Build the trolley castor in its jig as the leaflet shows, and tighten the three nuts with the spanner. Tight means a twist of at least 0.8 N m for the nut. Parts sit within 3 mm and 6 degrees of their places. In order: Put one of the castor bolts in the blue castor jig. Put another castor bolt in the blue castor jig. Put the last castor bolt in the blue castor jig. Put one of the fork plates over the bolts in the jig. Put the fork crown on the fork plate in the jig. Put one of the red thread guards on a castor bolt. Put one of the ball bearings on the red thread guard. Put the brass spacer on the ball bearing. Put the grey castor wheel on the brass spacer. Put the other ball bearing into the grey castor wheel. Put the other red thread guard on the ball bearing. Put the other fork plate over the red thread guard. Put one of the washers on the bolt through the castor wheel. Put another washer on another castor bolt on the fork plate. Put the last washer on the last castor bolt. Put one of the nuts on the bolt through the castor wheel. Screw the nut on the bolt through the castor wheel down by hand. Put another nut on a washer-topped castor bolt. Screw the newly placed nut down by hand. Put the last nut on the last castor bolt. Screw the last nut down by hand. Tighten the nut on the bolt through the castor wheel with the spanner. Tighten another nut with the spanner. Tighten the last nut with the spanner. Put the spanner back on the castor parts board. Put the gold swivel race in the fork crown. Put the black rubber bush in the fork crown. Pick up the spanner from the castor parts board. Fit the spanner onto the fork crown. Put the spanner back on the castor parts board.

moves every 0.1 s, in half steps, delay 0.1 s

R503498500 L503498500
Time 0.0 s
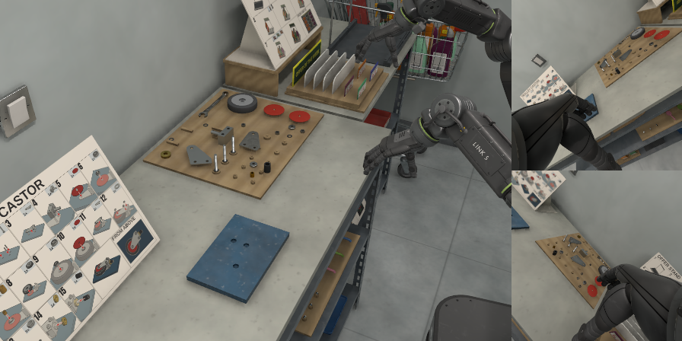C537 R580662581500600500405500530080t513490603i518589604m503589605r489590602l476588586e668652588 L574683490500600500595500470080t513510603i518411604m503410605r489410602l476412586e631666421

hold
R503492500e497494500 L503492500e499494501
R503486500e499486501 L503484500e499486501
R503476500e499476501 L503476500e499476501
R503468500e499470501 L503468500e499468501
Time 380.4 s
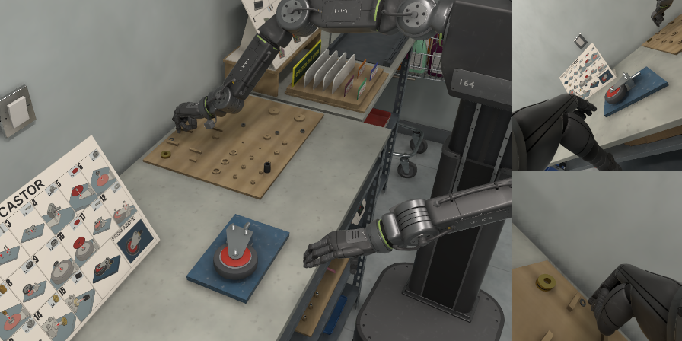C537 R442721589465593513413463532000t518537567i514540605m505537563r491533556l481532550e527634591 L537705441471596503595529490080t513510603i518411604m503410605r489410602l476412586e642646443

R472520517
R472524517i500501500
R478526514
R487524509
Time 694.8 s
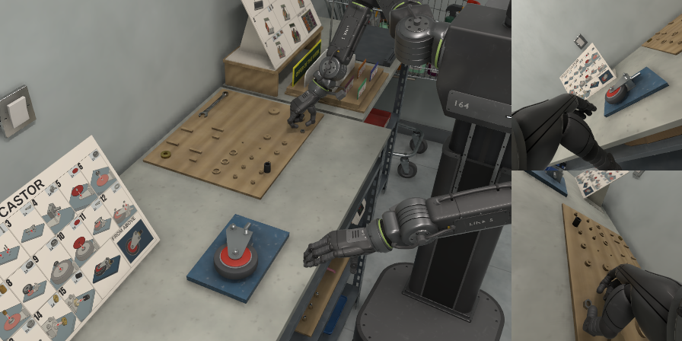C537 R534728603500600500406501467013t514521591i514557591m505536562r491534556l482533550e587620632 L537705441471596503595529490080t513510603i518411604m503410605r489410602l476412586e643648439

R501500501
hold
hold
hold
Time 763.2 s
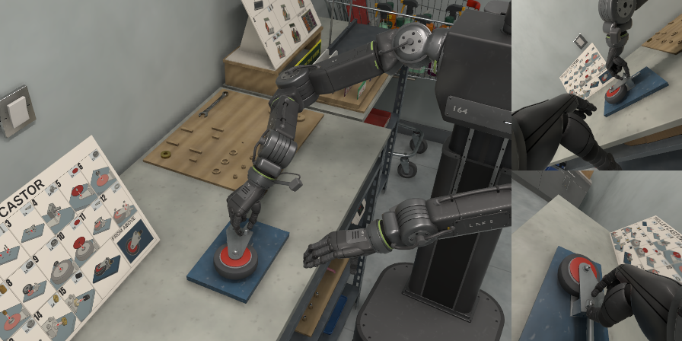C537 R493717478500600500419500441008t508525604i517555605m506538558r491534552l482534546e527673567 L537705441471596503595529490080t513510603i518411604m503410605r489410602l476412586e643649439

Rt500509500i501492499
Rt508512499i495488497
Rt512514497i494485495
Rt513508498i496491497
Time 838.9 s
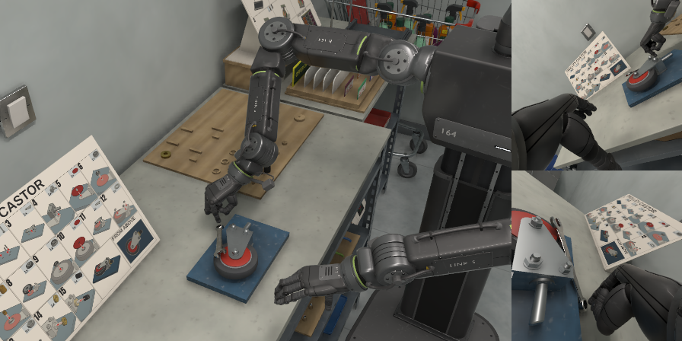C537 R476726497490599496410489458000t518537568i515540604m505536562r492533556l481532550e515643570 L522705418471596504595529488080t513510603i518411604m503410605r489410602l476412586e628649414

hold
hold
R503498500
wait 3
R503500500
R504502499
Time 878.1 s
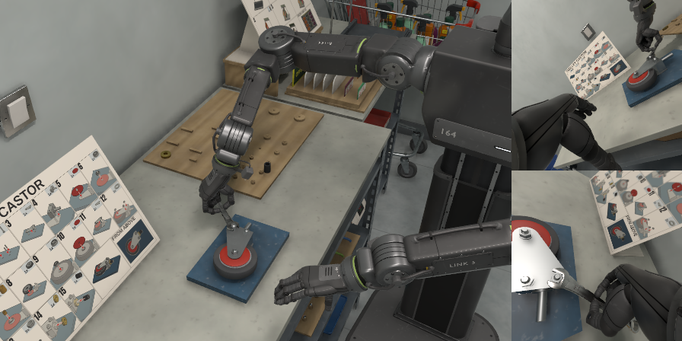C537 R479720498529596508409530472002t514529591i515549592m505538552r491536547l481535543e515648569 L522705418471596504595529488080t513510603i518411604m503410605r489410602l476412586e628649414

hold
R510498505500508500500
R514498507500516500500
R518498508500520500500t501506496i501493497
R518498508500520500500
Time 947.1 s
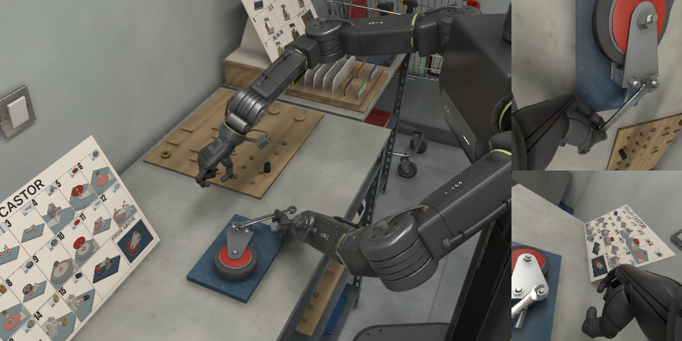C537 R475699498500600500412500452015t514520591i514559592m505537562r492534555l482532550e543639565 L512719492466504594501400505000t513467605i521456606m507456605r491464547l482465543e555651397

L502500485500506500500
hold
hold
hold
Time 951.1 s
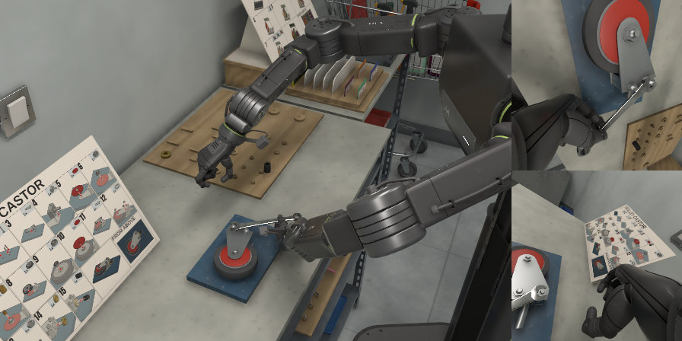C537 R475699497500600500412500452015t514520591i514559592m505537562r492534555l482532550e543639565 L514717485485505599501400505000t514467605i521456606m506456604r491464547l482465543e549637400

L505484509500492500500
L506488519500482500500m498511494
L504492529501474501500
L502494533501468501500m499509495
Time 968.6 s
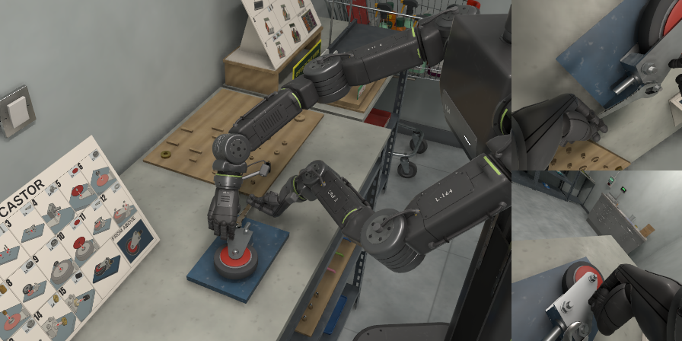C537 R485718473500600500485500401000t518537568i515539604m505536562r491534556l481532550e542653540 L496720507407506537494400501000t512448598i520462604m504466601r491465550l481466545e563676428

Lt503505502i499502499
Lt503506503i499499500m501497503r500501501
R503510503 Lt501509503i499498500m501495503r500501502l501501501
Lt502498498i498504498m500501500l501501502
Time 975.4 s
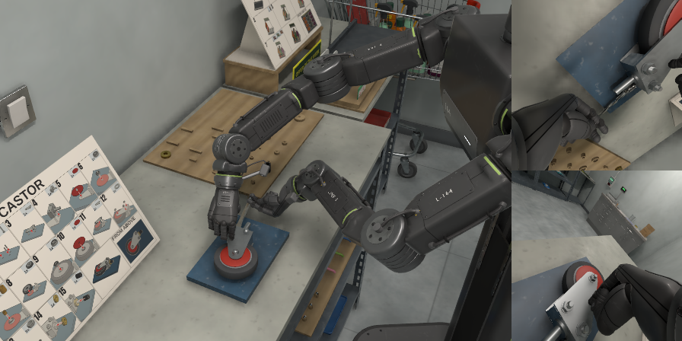C537 R485718473500600500485500401000t518537568i515539604m505536562r491534556l481532550e542653540 L496720507407506537494400501000t513442595i520464603m504468599r492465549l482466545e563676428

Lt501518509i500494503m501491506r500500501l501500501
Lt501520510i501493504m501490507
Lr500501503l501501503
Lt500507502i498501499m501496502r500501503
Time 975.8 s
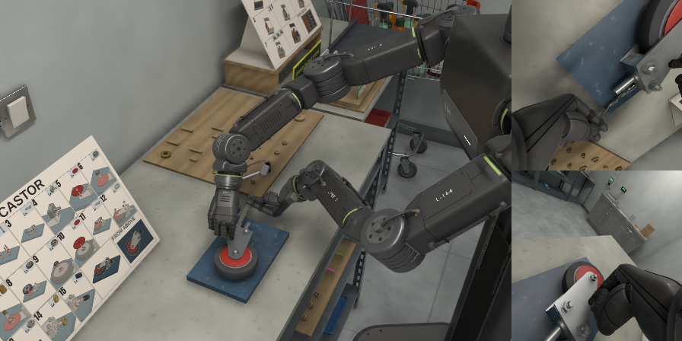C537 R485718473500600500485500401000t518537568i515539604m505536562r491534556l481532550e542653540 L496720507407506537494400501000t513455602i521459605m504463603r492465550l482466546e563676428

Lt500504501i499500500m501496501r500501503l500501502
Lt500501500m501498501l500500502
Lt501495498i499501499m500501500
Ll501500500
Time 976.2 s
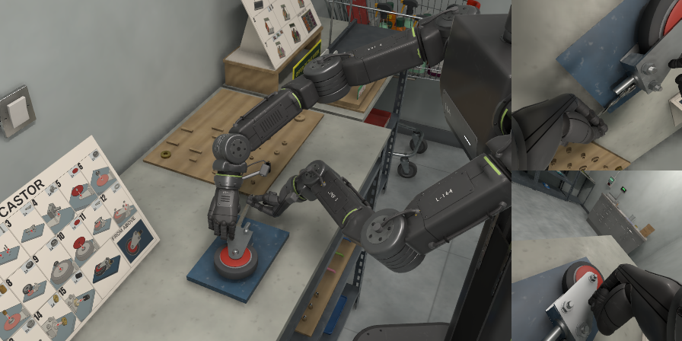C537 R485718473500600500485500401000t518537568i515539604m505536562r491534556l481532550e542653540 L496720507407506537494400501000t513460604i521459605m505460604r492466553l482467548e563676428

Lt500497499i499501499m500501499r499500499
Lt500501501i500498501m501498501r499500500
Lt500505502i500497501m501496502
Lt500505502m501496502r500500501l500500501
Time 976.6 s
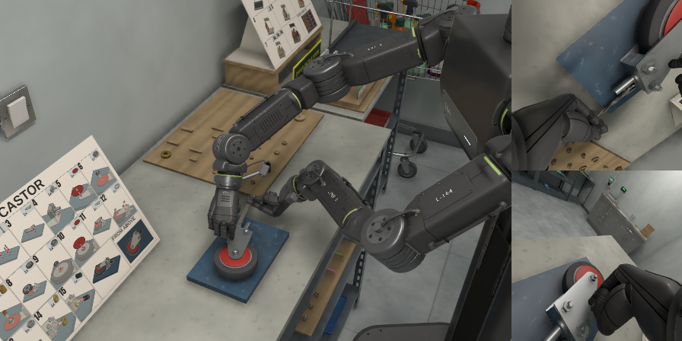C537 R485718473500600500485500401000t518537568i515539604m505536562r491534556l481532550e542653540 L496720507407506537494400501000t513458603i521461605m504462604r491466553l482467548e563676428

Lr500500501
Lt500502500r500500501l500500501
Li499499500r500500501
Ll501500501
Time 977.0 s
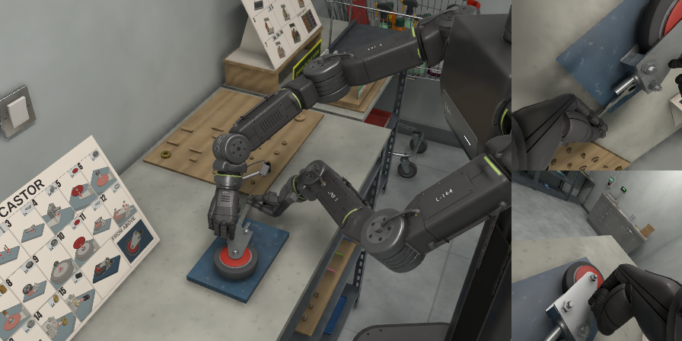C537 R485718473500600500485500401000t518537568i515539604m505536562r491534556l481532550e542653540 L496720507407506537494400501000t513463605i521460605m505459605r492466555l482467549e563676428

Lt500495498i499501499m500501499
Lt501493498m500502499r500500499l501500500
Lt501493498i499501500m500503499l500500499
Lt501497499i500498500m501501499r500499498l500500498
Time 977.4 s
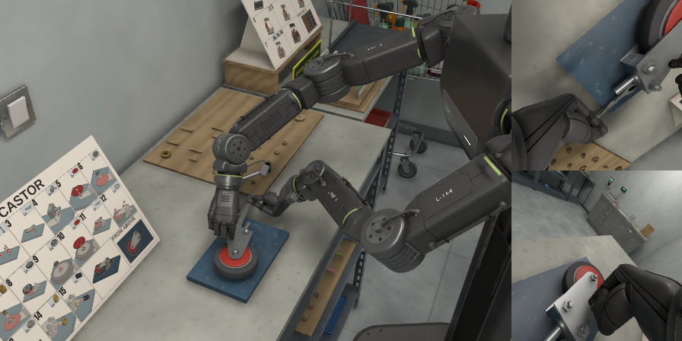C537 R485718473500600500485500401000t518537568i515539604m505536562r491534556l481532550e542653540 L496720507407506537493400501000t512460604i519463604m504460604r492466555l482467550e563676428

Lt501502500i500497501m501498500r500500499l500500499
Lt501493497i498503499m501502499
Lt502486493i497508497m500506497r500500498l501499498
Lt501488494i497507497m500505497
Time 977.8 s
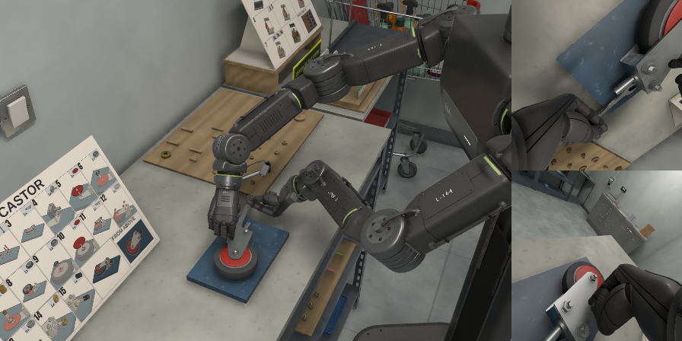C537 R485718473500600500485500401000t518537568i515539604m505536562r491534556l481532550e542653540 L496720507407506537494400501000t513456602i521460605m505462603r492466553l482467548e563676428

Lt499509503i499498501m501494503
Lr500500501l500500501
Lt499512505r500500502l500501502
Lt501494498i497506498m500501500r500500501
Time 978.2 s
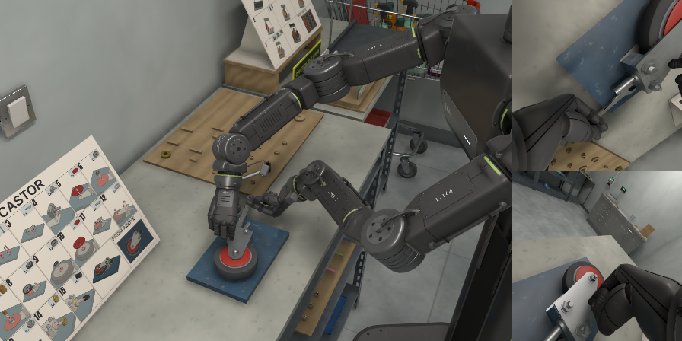C537 R485718473500600500485500401000t518537568i515539604m505536562r491534556l481532550e542653540 L496720507407506537494400501000t514459603i521458606m505461604r492466552l482466547e563676428

Lt500491496r500499499l500500499
Lt500494498i497505498m500502499
Lt499508502i499498500m501495502r499500500l501500500
Lt500509503r500501502
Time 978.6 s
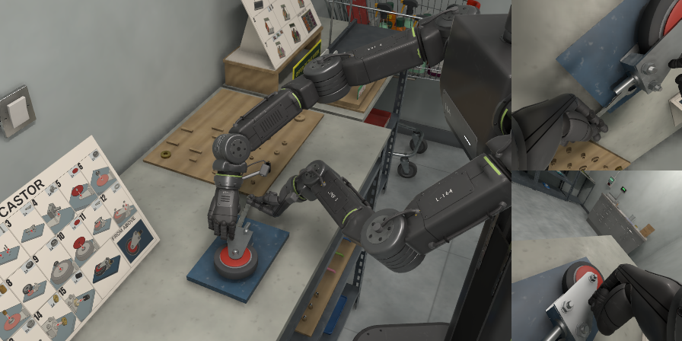C537 R485718473500600500485500401000t518537568i515539604m505536562r491534556l481532550e542653540 L496720507407506537494400501000t512454602i520461605m504464602r492465552l482467547e563676428

Lt501503501i499500500m501497502l501500502
Lt501497499m501500500r500500501l500500501
Li499500500
Lt501498499i499500500m501500500
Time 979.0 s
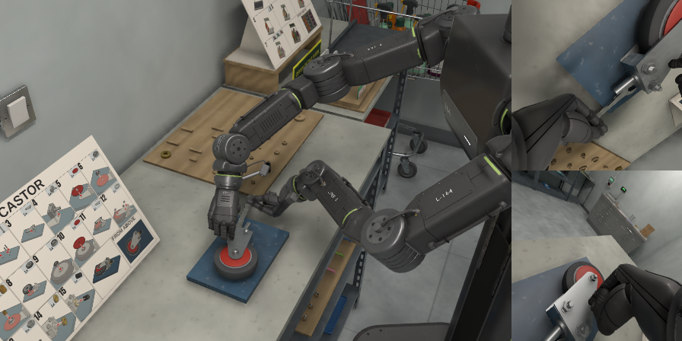C537 R485718473500600500485500401000t518537568i515539604m505536562r491534556l481532550e542653540 L496720507407506537493400501000t513459603i520461605m505461604r492466554l482467549e563676428

Lt500501500i499500500m500498501
Li499500500
Lt500498499i498502499m500499500
Lt500493497i498505498m500502499r500500499l501500499
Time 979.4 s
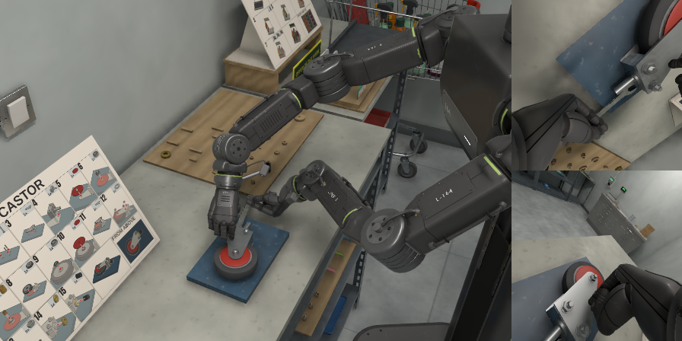C537 R485718473500600500485500401000t518537568i515539604m505536562r491534556l481532550e542653540 L496720507407506537494400501000t513459603i521459605m504461604r492466554l482467549e563676428

Lt501487494i497508497m500506497r500500498l501500498
Lt502485492i496508496m500507496r500500497
Lt500505502i499499500m501497502l500500498
Lt502500500i498503498m500499501r500499499l500499500
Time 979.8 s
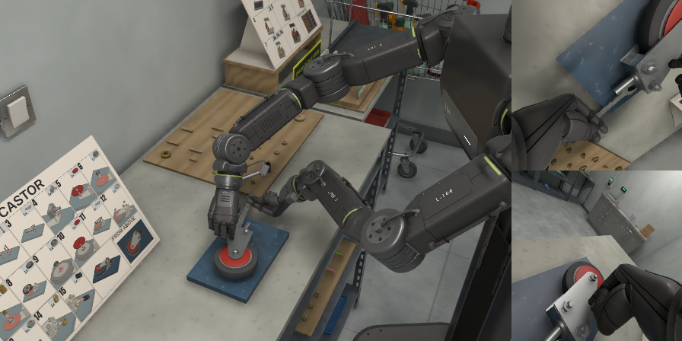C537 R485718473500600500485500401000t518537568i515539604m505536562r491534556l481532550e542653540 L496720507407506537494400501000t512446597i519462604m504467600r492466552l482467547e563676428

Lt503493496i497509496m500503499r500499499l500499499
Lt502491495i497508497m500503498r500499498l501499498
Lt502496497i497506497m500501499
Lt500517508i500496502m501492506
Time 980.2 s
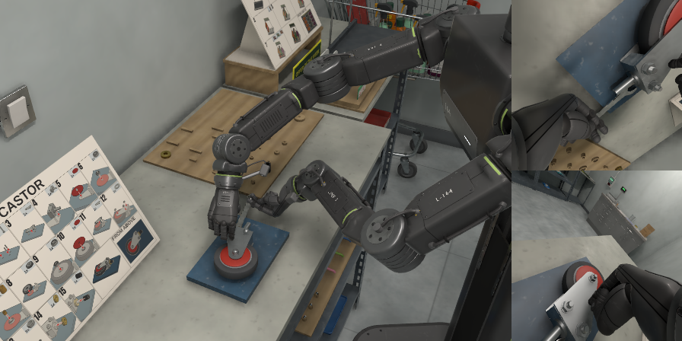C537 R485718473500600500485500401000t518537568i515539604m505536562r491534556l481532550e542653540 L496720507407506537494400501000t512443595i520464603m504468599r492465550l482466545e563676428

Lt501517508i500495502m501492506r500500502l500501502
Lt503499499i498505497m500501500r500500501l500501501
Lt500506502i498501499m501496502r499500501l500500501
R504506504 L504498499r499500501l501500501
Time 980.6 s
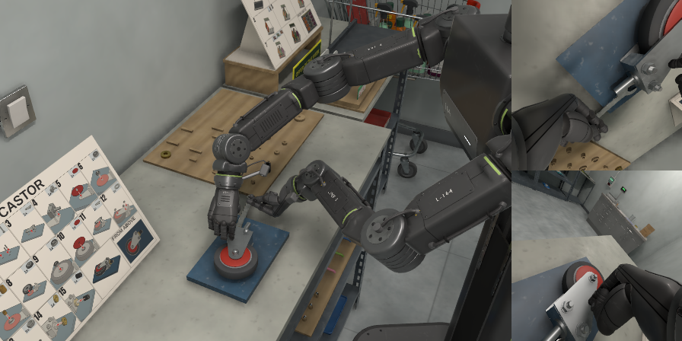C537 R485718473500600500485500401000t518537568i515539604m505536562r491534556l481532550e542653540 L496720507407506537494400501000t512453601i520462604m504465601r492465551l482467546e563676428

R504496504 L514496495501500501500t501513504i501493502m501489504r500501502l501500502
R502484506 L527494492t500519503i500486502m501484503r500501503l501501503
R505466509500504500500 L542490490t499521502i500485501m501484502r500501504l500501503
R508452515500512500500 L555488489501500501500t500516500i500488499m500487500r500500502
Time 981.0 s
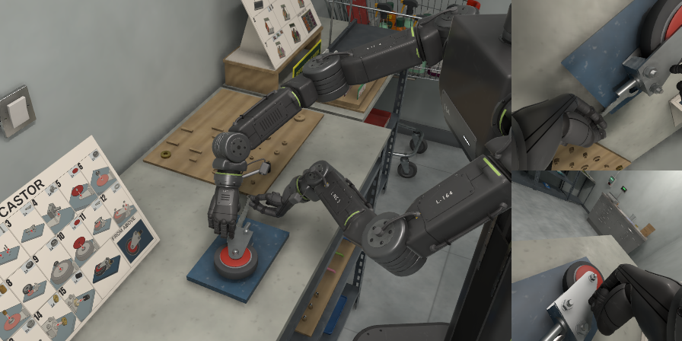C537 R485717474500600500485500401000t518537568i514540605m505537563r491534556l481532550e542653541 L499719506407506537494400500004t513468605i521451606m505451605r492466554l482467549e563676426

R514452531500526500500 L567488491501500504500i499493499r500500501l500500501
R515460548500536500500 L577490496m500496500
R517474562500544500500e512468586 L583490504501500504500t500501500
R517488568500546500500e515470580 L589492510501500504500
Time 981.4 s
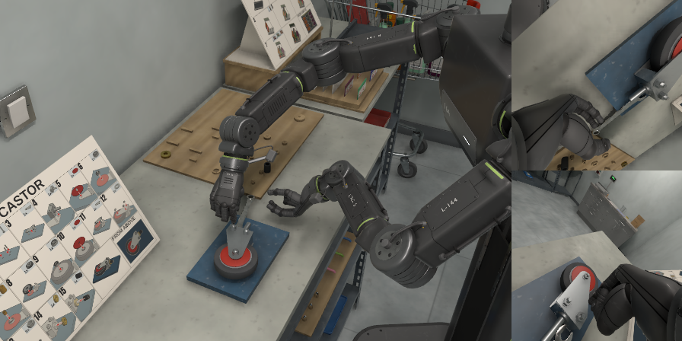C537 R486709480499600500469500405000t518537568i514540605m505537563r491534556l481532550e542648552 L511717505407504537495400500025t513480604i520442605m505442605r492466555l482467550e567679422

R520496571499546499500 L594494516501500504500
R520500571499546499500 L596496522501500504500
R520500571499546499500 L593498524
R520502571500546500500 L586500525501500504500e548534524
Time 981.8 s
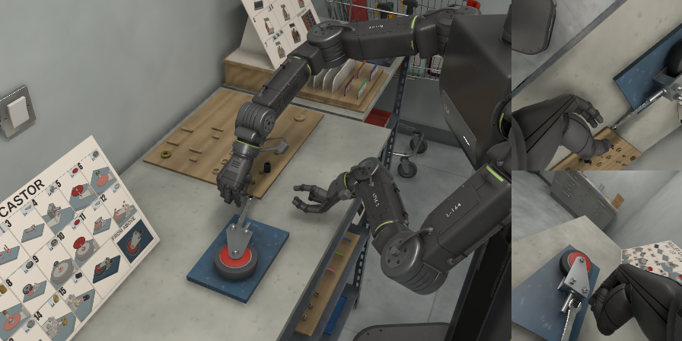C537 R489708493500600500443500418000t518537568i514540605m505537563r491534556l481532550e545643567 L527716508407502537498400500026t513480604i520442605m505441605r492466555l482467550e572684422

R520502571500548500500 L575502525e558538523
R520502571500548500500 L560502522500500503500e560534522
R520500571500548500500 L536502514
R520500571500546500500
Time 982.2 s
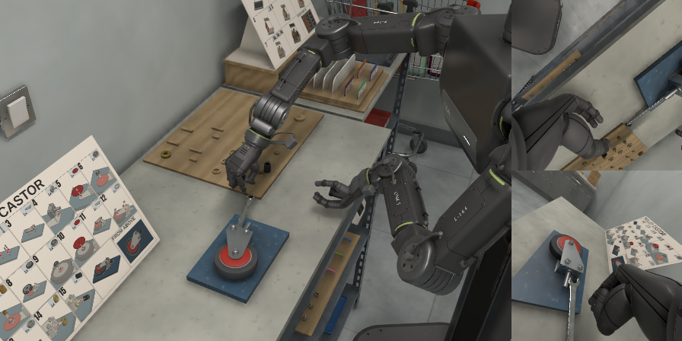C537 R492709506499600500422500437000t518537568i514540605m505537563r491534556l481532550e551643578 L539717513407501538499400499026t513480604i520442605m505441605r492466555l482467550e581690426

R518502569501546499500
R514506567501546499500
R513518563500546500500
R514532555500546500500 L503498497
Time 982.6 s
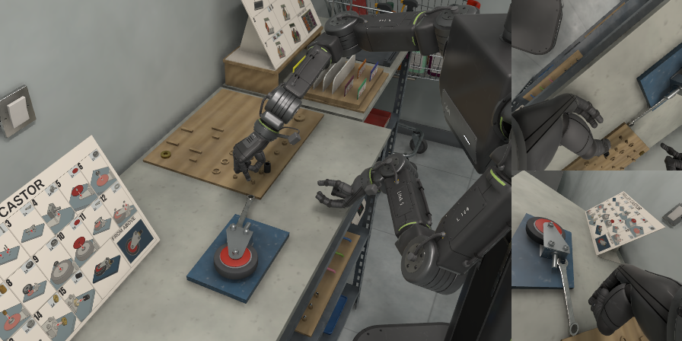C537 R495709518500600500408500462000t518537568i514540605m505537563r491534556l481532550e558645585 L540717513407500537499400500026t513480604i520442605m505441605r492466555l482467550e584691427

R510544539501542501500
R509548522501538501500
R504542507501530501500
R503532500500522500500
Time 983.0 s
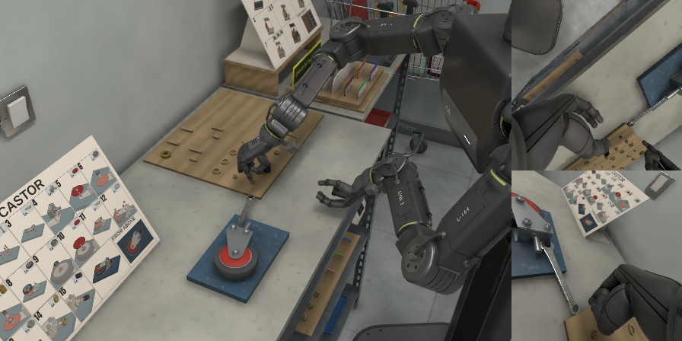C537 R496717525500600500401500486000t518537568i514540605m505537563r491534556l481532550e562649587 L540717513407500537499400500026t513480604i520442605m505441605r492466555l482467550e584691426

hold
hold
R501500499501502501500
hold
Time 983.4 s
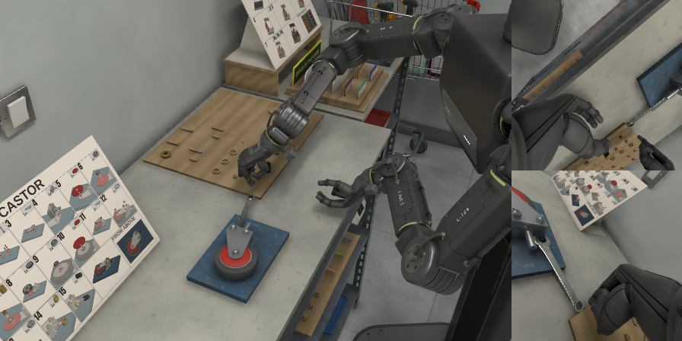C537 R496720525500600500400500493000t518537568i514540605m505537563r491534556l481532550e562652585 L540717513407500537499400500026t513480604i520442605m505441605r492466555l482467550e584691426

hold
hold
R503504497
R502512496
R500520497e492504491
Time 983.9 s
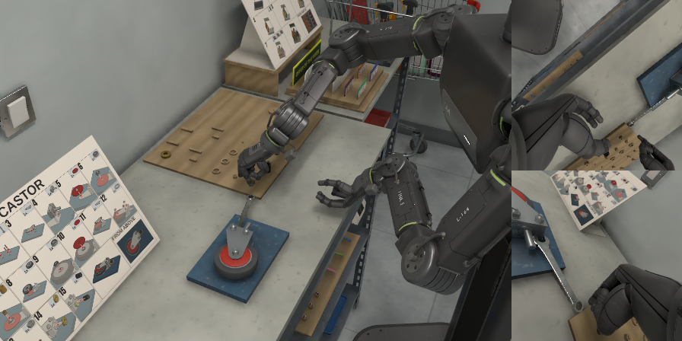C537 R496721525499600500400499494000t518537568i514540605m505537563r491534556l481532550e562653585 L540717513407500537499400499026t513480604i520442605m505441605r492466555l482467550e584691426

R497524497501500499500
R497526497
R499526496
R502522496
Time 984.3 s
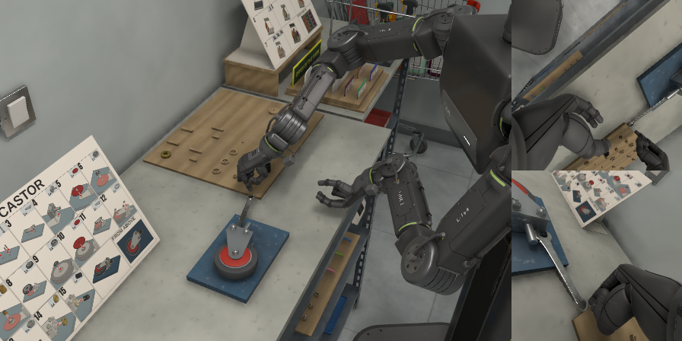C537 R496725525500600501400500494000t518537568i514540605m505537563r491534556l481532550e561654583 L540717513407500537499400500026t513480604i520442605m505441605r492466555l482467550e584691426

R501516499
hold
hold
hold
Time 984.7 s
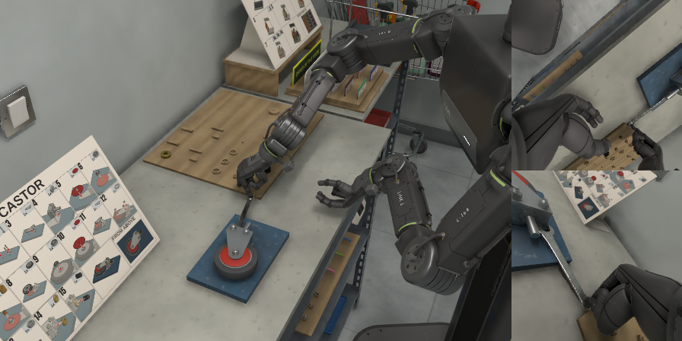C537 R495728525500600501400500494000t518537568i514540605m505537563r491534556l481532550e561656582 L540717513407500537499400500026t513480604i520442605m505441605r492466555l482467550e584691426

hold
R502500496
R502504496
R502506496
R502506496
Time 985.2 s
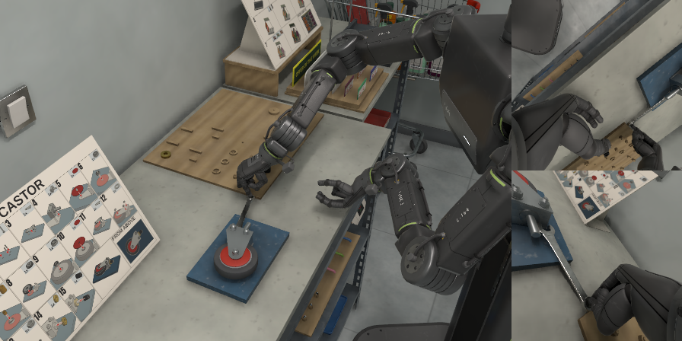C537 R495729525500600501400500494000t518537568i514540605m505537563r491534556l481532550e561656582 L540717513407500537499400500026t513480604i520442605m505441605r492466555l482467550e584691426

R502506496
R501506499
R501504499
hold
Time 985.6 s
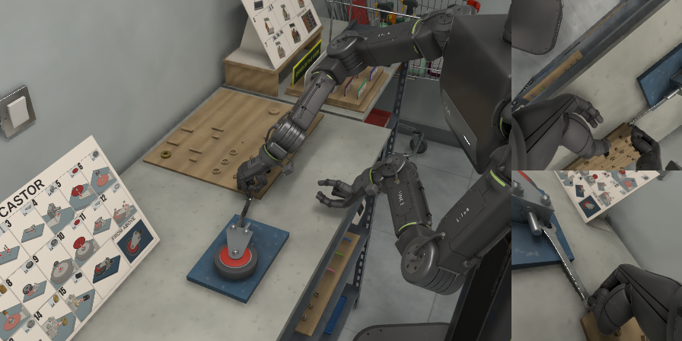C537 R495730525500600501400500494000t518537568i515539604m505537563r491534556l481532550e561657581 L540717513407500537499400500026t513480604i520442605m505441605r492466555l482467550e584691426

hold
R497500500i500502501
R493500501
R484500503
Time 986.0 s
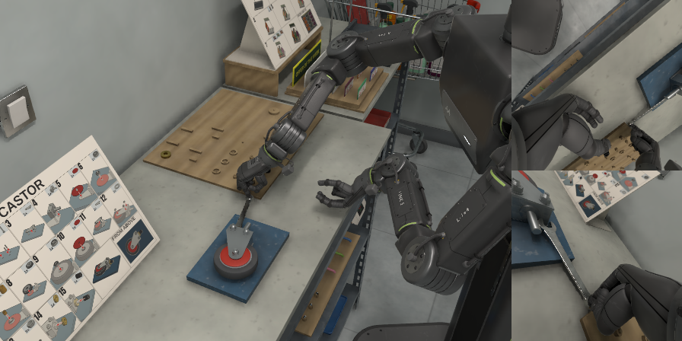C537 R495731525500600501400500494000t518537568i515540605m505537563r491534556l481532550e561657581 L540717513407500537499400500026t513480604i520442605m505441605r492466555l482467550e584691426

R477498504
R470498508499500501500
R465498509
R462498512i499500500
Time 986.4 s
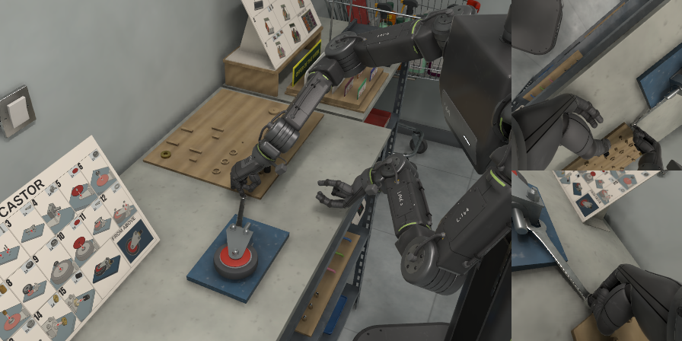C537 R490731526500600500400500494000t518537568i515540605m505537563r491534556l481532550e560657580 L540717513407500537499400500026t513480604i520442605m505441605r492466555l482467550e584691426

R461498513500500500500
R459496514
R459496514
R461496516
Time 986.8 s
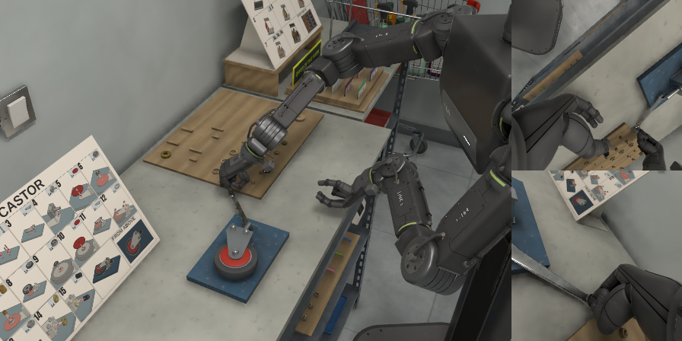C537 R483731528500600500400500494000t518537568i514540605m505537563r491534556l481532550e557656578 L540717513407500537499400500026t513480604i520442605m505441605r492466555l482467550e584691426

R462498517
R461498516e479490476
R458498516
R457498514
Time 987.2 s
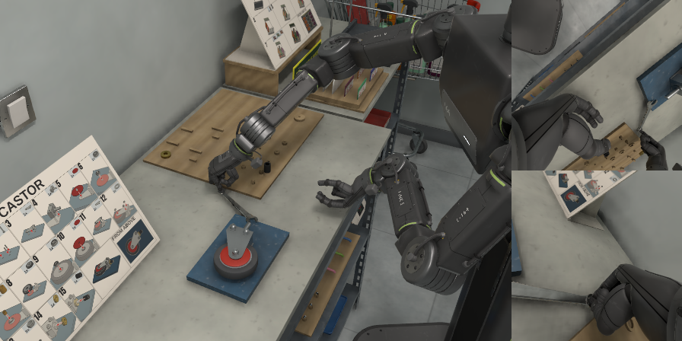C537 R476731532500600500400500494000t518537568i514540605m505537563r491534556l481532550e554655574 L540717513407500537499400500026t513480604i520442605m505441605r492466555l482467550e584691426

R455498513
R457498511
R460498512
R461496510
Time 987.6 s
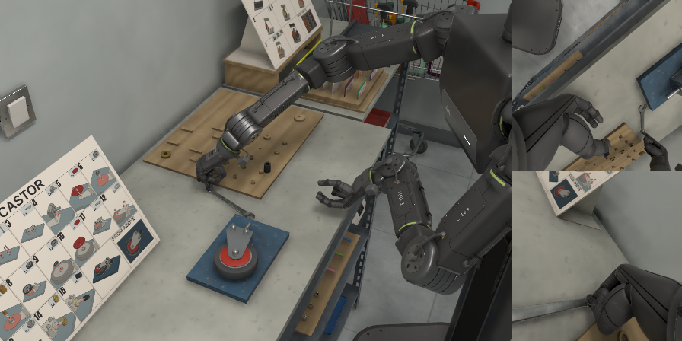C537 R467731534501600500400501494000t518537568i514540605m505537563r491534556l481532550e551654569 L540717513407500537499400500026t513480604i520442605m505441605r492466555l482467550e584691426

R461496510
R464498511
R470498508
R477498507
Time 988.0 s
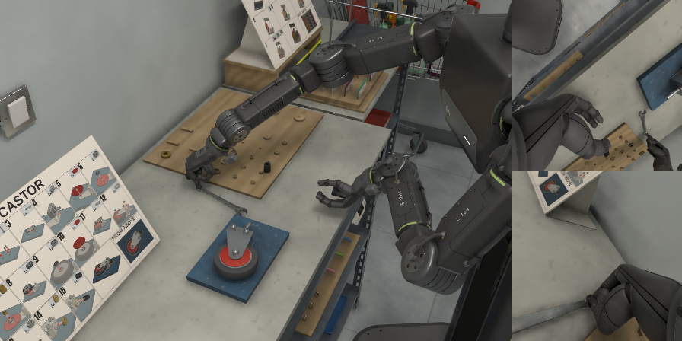C537 R460731536500600500400500494000t518537568i514540605m505537563r491534556l481532550e548654562 L540717513407500537499400500026t513480604i520442605m505441605r492466555l482467550e584691426

R484496503
R491496502
hold
hold
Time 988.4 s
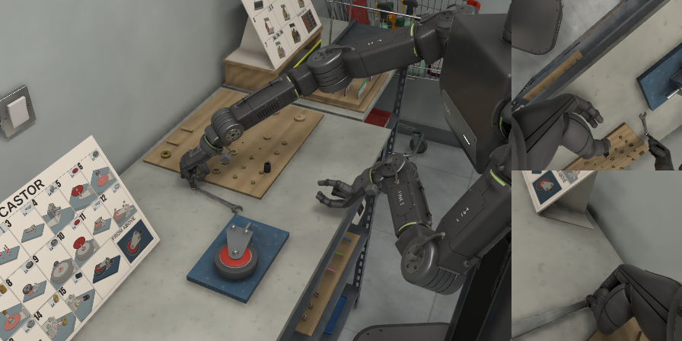C537 R457731537500600500400500494000t518537568i514540605m505537563r491534556l481532550e546655557 L540717513407500537499400499026t513480604i520442605m505441605r492466555l482467550e584691426

hold
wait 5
R504490499
R506484498
R506474498500496500500
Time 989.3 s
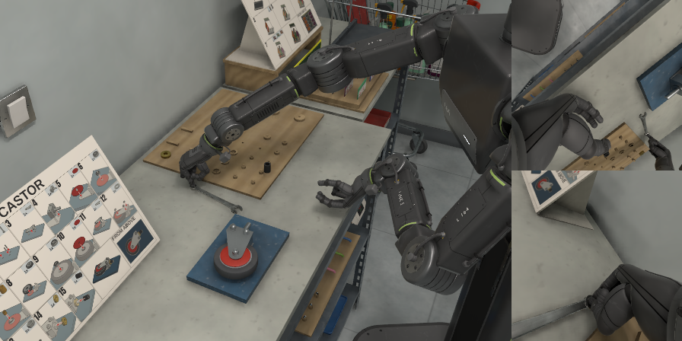C537 R457730537500600500400500494000t518537568i514540605m505537563r491534556l481532550e546655556 L540717513407500537499400499026t513480604i520442605m505441605r492466555l482467550e584691426

R509468495500492500500
R517468483500482500500
R525472470500474500500
R531482457500466500500
